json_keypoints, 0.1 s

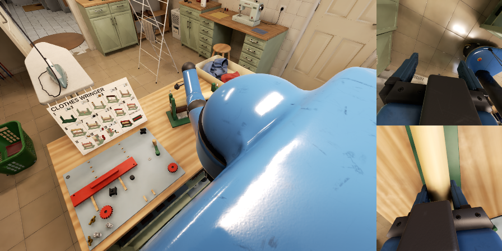R 483 -717 953, -9 -15 -98, -83 55 -1, 50. L 322 669 843, 0 0 -100, 0 -100 0, 94. Base. Head -55 51. Camera 75 -63 1627, 36 -52 -77, -82 -57 0
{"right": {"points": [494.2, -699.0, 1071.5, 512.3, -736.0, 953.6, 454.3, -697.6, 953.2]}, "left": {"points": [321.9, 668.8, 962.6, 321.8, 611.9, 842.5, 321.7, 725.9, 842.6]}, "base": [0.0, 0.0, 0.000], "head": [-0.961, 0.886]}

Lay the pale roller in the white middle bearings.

{"right": {"points": [493.7, -698.1, 1072.2, 507.8, -733.2, 954.3, 457.2, -699.7, 953.9]}, "left": {"points": [321.5, 669.3, 962.4, 321.4, 612.2, 842.4, 321.4, 726.2, 842.4]}, "base": [-0.1, 0.0, 0.000]}
